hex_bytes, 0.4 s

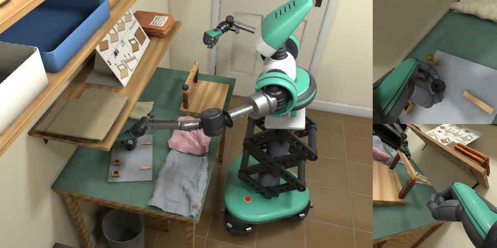R 132 1123 1913, -40 86 -32, -68 -51 -53, 0, tips 35 65 102, 20 42 64, 5 40 64, -10 38 59, -22 37 55. L -276 1261 1216, 0 100 0, 90 0 -43, 29, tips 15 -25 124, 24 -69 125, 6 -68 125, -10 -40 58, -22 -41 53. Base. Camera 1286, 0 67 74, 100 0 0

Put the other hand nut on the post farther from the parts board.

800800800800800800FFF8008008008008008008008008008008008008008008008007FE7AB800800800DA48008008008008008008008008007F47F77F77FD7F47F8800800800
